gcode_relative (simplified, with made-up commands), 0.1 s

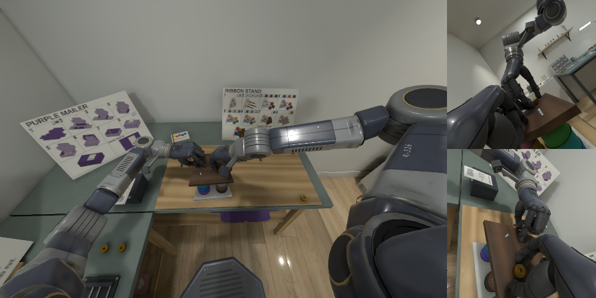R 438 -54 164, 0 -1 -100, 74 67 -1, 31, tips 15 24 124, 23 70 126, 7 70 125, -10 41 65, -21 40 58. L 483 13 154, -18 -69 -70, 18 67 -72, 0, tips 21 -44 80, 17 -47 124, 6 -44 75, -10 -40 66, -23 -38 59. Base. Camera 109 -12 642, 67 -10 -73, -15 -99 0

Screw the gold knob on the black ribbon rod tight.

T1 G91 G1 X0.6 Y-0.3 Z0.3 A-0.2 B0.0 C6.3 S31.3
T1 M100 (ring) 0.0 0.0 1.1
